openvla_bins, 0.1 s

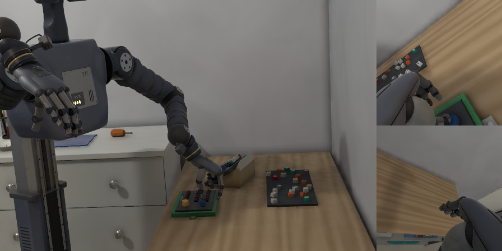R -271 5 1205, 8 98 21, 85 5 -53, 96, tips 15 -12 123, 21 106 124, 4 106 125, -13 107 122, -28 104 102. L 73 227 1905, 1 99 15, -99 -1 12, 17, tips 16 -24 124, 15 -68 126, 7 -44 74, -10 -40 66, -22 -39 59. Base. Camera 675, -7 -98 -21

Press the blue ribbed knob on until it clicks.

128 128 128 128 128 128 255 128 128 128 128 128 128 128 128 128 128 128 128 128 128 128 134 120 133 129 133 128 30 128 127 128 128 128 128 128 128 128 128 128 128 128 128 128 128 128 128
